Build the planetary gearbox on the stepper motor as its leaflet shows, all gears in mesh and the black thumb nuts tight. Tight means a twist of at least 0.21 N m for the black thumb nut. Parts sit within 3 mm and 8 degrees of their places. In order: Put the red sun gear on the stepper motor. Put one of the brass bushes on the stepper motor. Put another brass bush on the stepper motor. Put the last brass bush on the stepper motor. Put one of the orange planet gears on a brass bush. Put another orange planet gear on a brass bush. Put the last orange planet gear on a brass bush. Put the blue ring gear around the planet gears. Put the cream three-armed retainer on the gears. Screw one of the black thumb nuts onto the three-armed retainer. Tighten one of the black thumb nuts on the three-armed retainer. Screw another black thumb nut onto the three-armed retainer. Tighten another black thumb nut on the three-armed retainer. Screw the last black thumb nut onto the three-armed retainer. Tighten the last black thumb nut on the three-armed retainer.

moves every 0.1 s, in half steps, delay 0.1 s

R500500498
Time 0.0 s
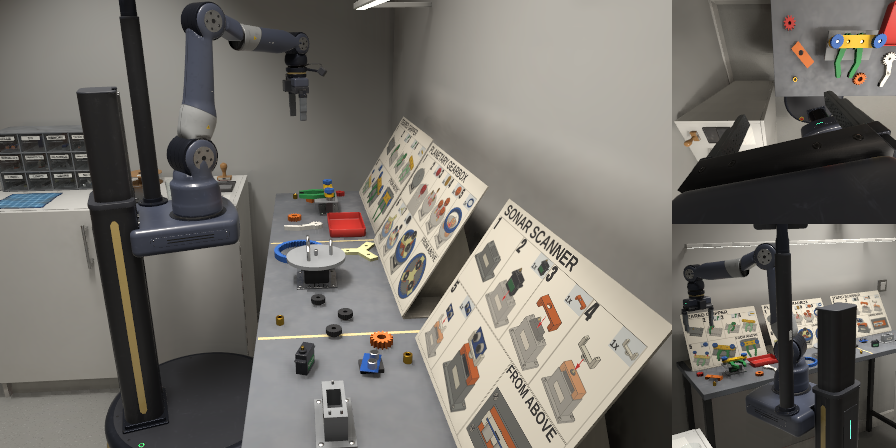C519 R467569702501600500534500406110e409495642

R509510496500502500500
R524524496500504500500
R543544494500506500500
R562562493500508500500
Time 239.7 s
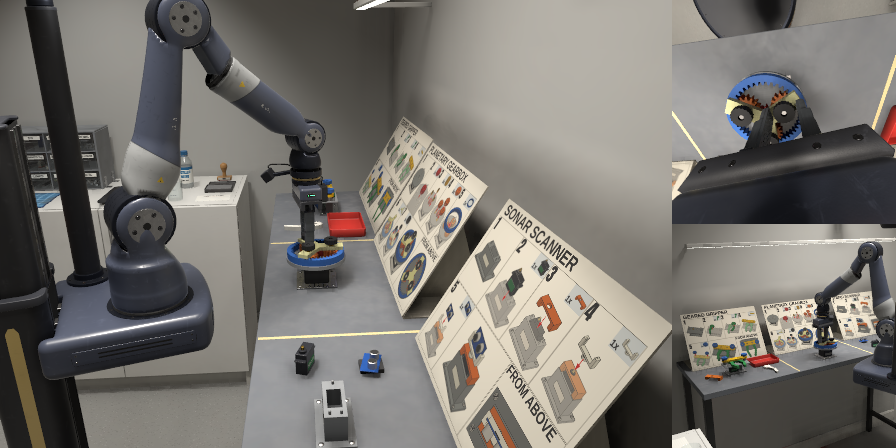C519 R482614537500600500477500597031e429498505

hold
hold
R500500498500514500500
R500500498500536500500
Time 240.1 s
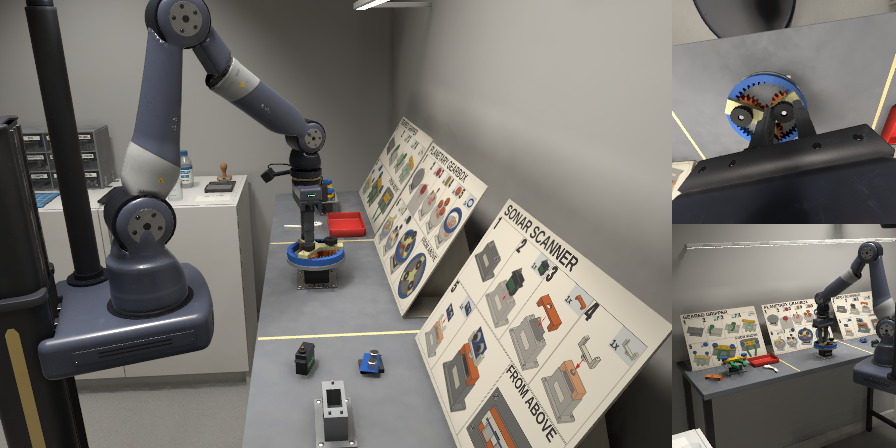C519 R482614537500600500481500598028e429498505

R500500498500562500500
R500500498500586500500
R500500498500594500500
R500500498498598500500
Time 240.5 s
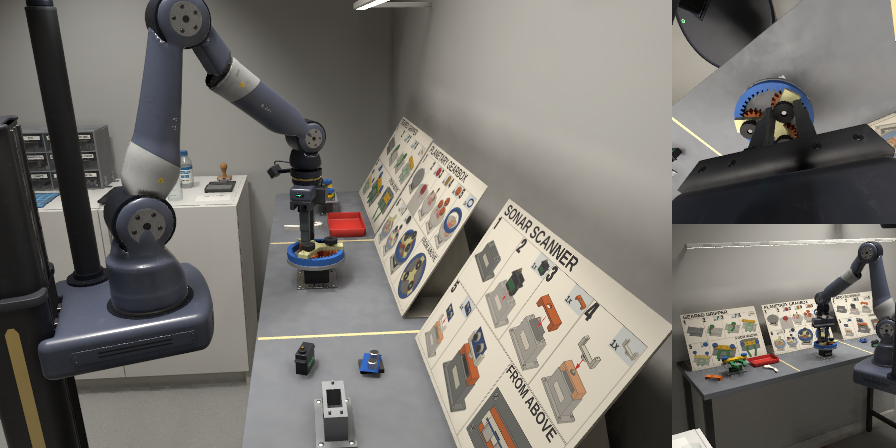C519 R482614537500600500529500596028e429498505

R500500498498602500500
R500500498498600500500
R500500498498600500500
R500500498498598500500
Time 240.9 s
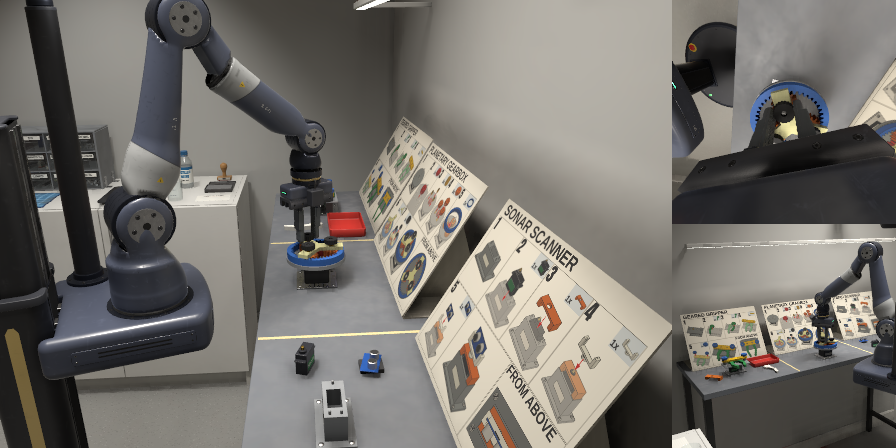C519 R482614537500600500587500550028e429498505

R499500498498598500500
R499500498498598500500
R499500498500600500500
R499500498500600500500
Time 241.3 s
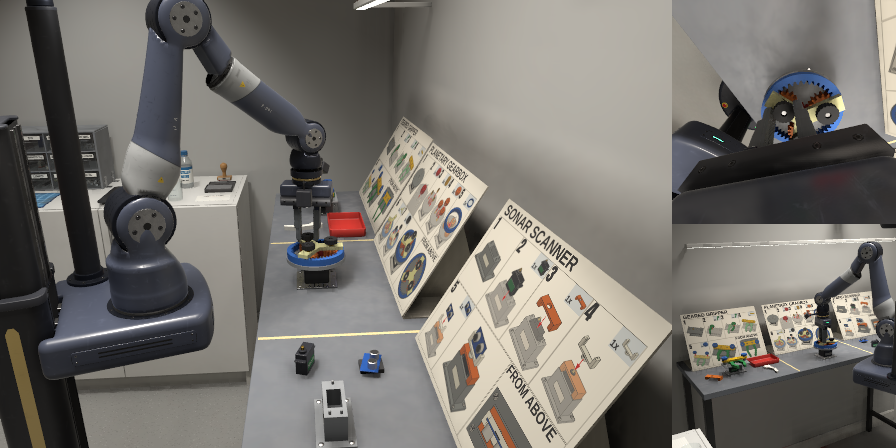C519 R482614537500600500598500479028e429498505

R499500498498600500500
R499500498498600500500
R499500498498602500500
R499500498498598500500
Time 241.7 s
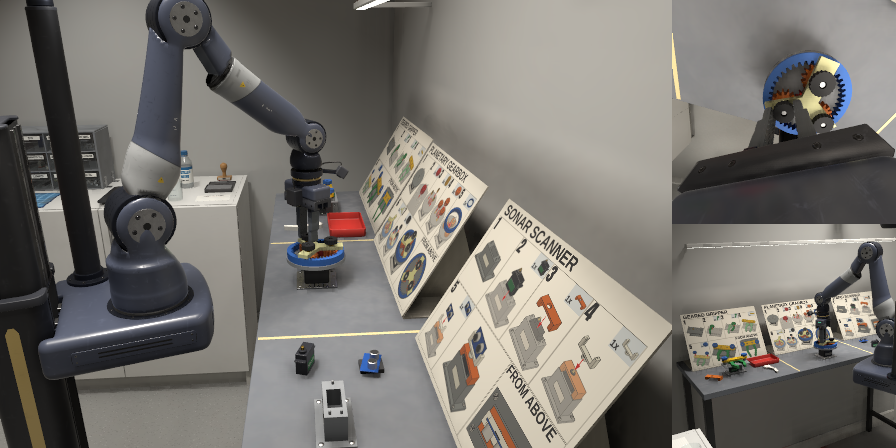C519 R482614537500600500557500418028e429498505

R499500498498600500500
R499500498498598500500
R499500498498602500500
R499500498498600500500
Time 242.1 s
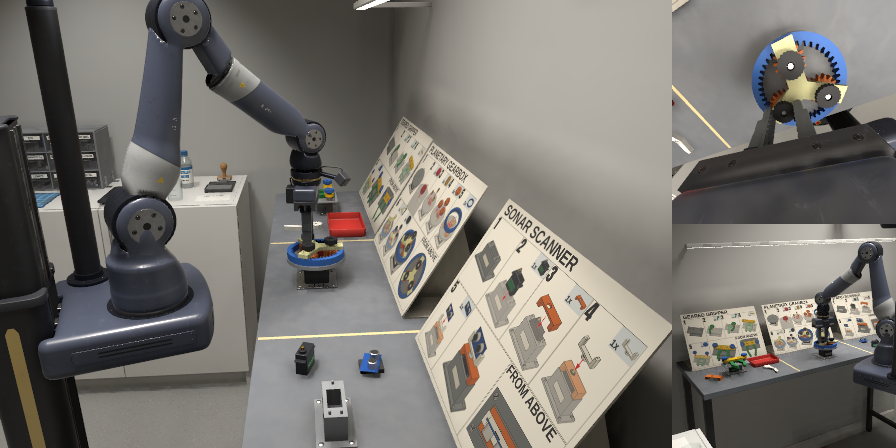C519 R482614537500600501486501401028e429498505

R498500500498586501500
R498500500498568501500
R498500500498556501500
R498500500500552502500
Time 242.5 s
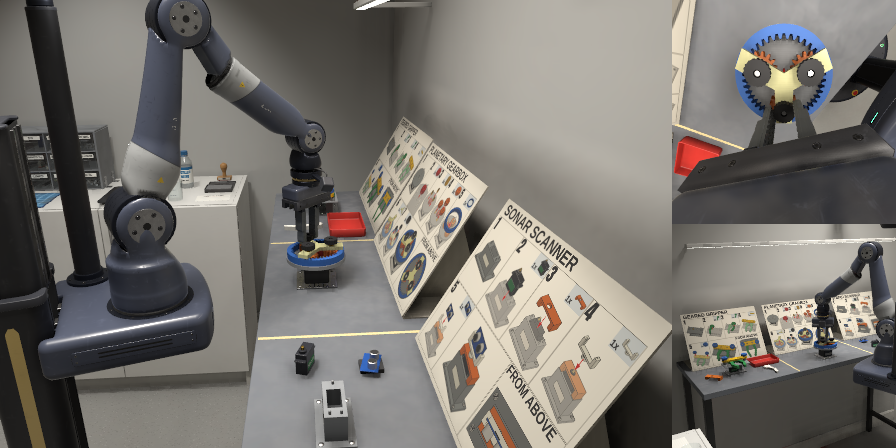C519 R482614537500600500432500427028e429498505

R498500500500552500500
R498500500500552500500
R498500500500552502500
R498500500500552500500
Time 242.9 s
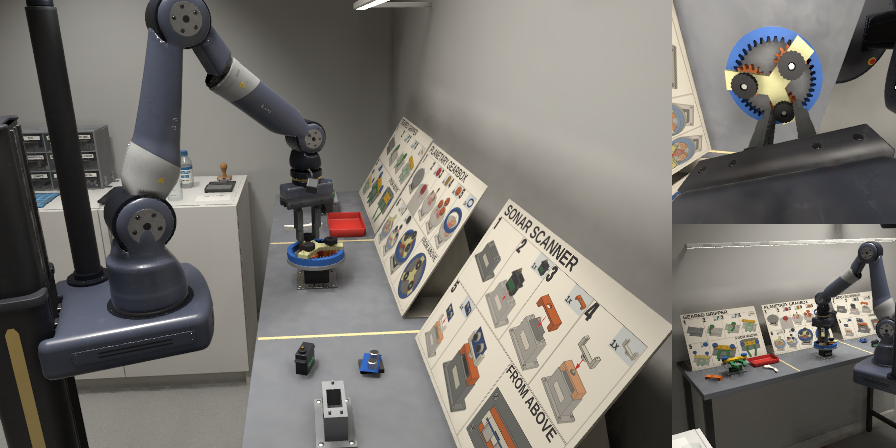C519 R482614537500600500410500457028e429498505

R498500500500544500500
R500500500500498500500
hold
hold
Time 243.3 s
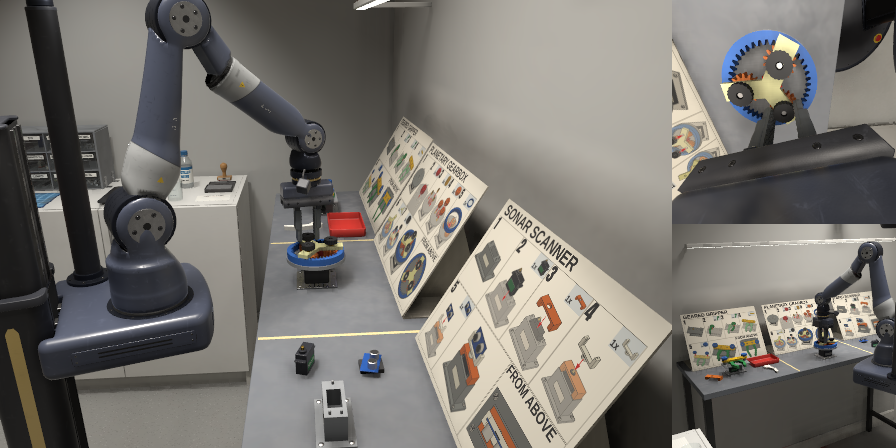C519 R482614537500600500404500471029e429498505

hold
R500500498500496500490
R500500498500498500510
hold
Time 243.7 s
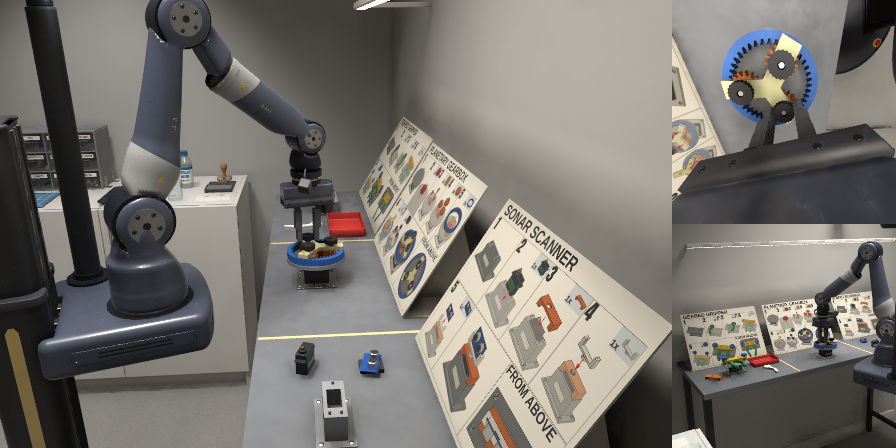C519 R482614537500600500405500469028e429498505

hold
R498498500
hold
R499486498
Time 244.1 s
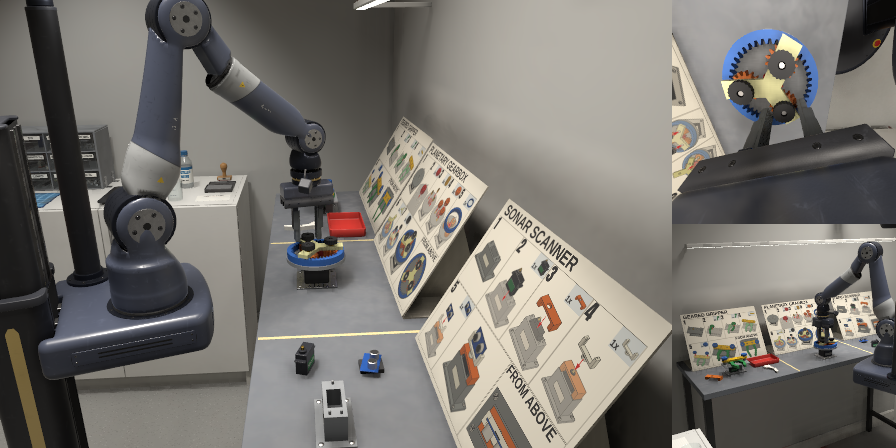C519 R482614537500600500405500469038e429498505

R500466498500498500540
R500442494500494500540
R496422484500486500537
R493420469500478500500
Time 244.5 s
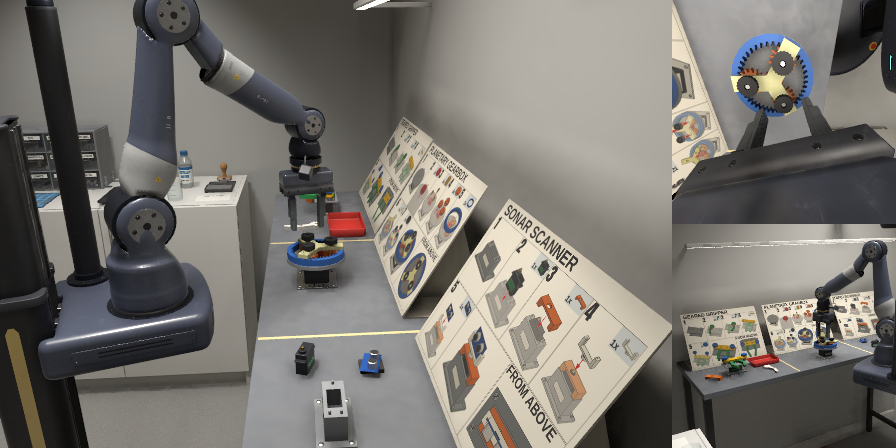C519 R481605537500600500406500466056e424496502

R491426456500472500500
R490446458500468502500
R493464469500466502500
R498480483500466500500
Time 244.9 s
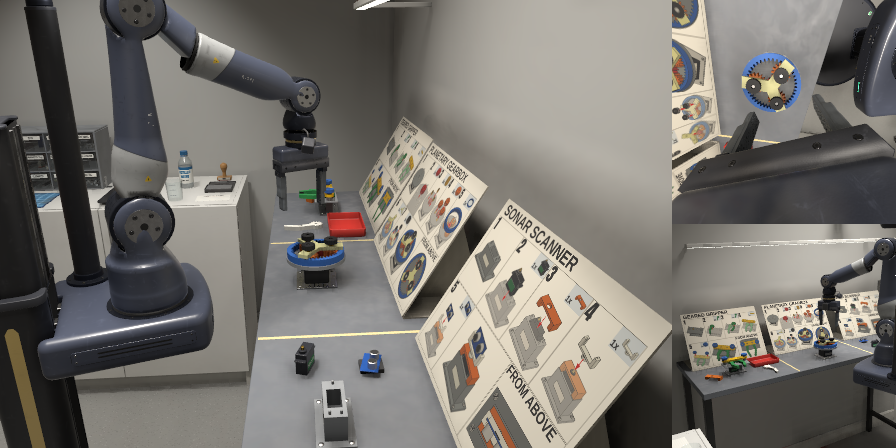C519 R480591529500600500416500446080e413494495

R501490490500468500500
R499494496500472500500
R499498498500476500500
R499500498500484500500
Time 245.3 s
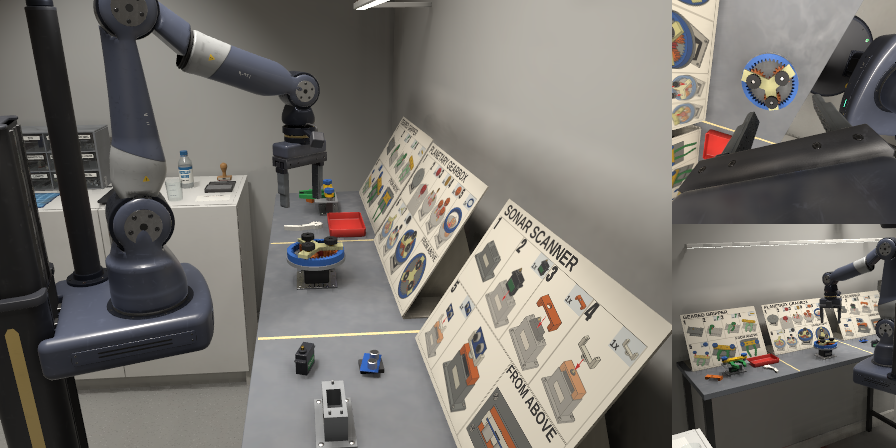C519 R479588527500600500430500429080e411493494

R500500498
hold
hold
hold
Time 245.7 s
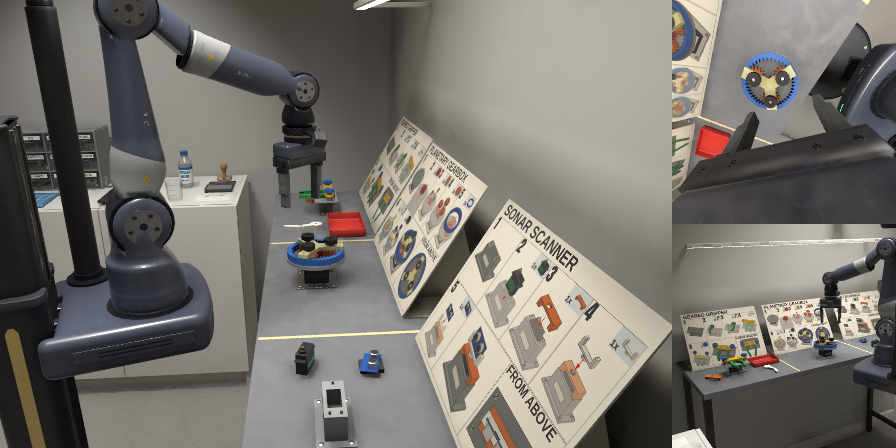C519 R479588527500600500434500425080e411493494

hold
hold
hold
hold
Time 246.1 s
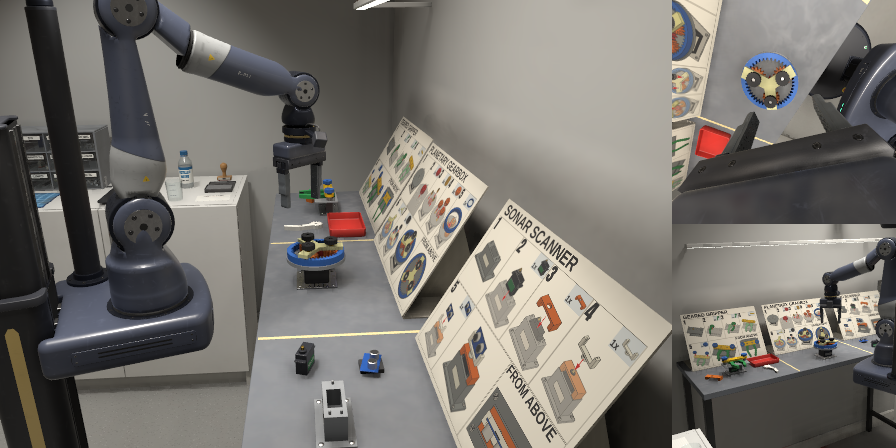C519 R479588527500600500433500425080e411493494

hold
hold
hold
hold
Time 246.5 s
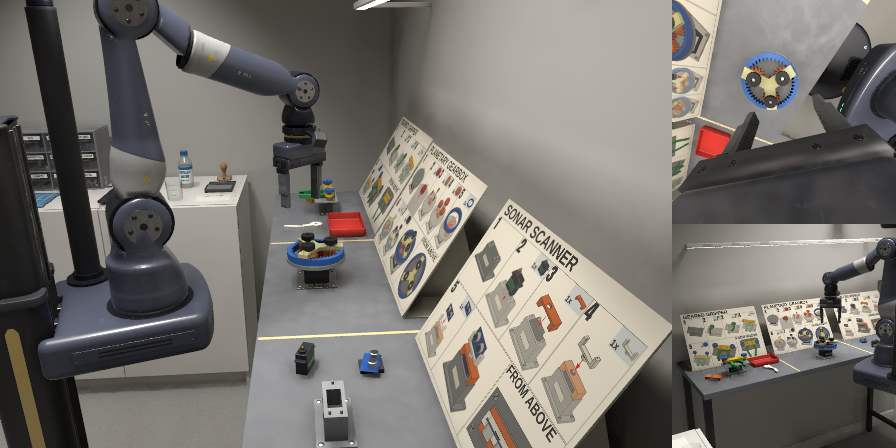C519 R479588527500600500433500425080e411493494

done
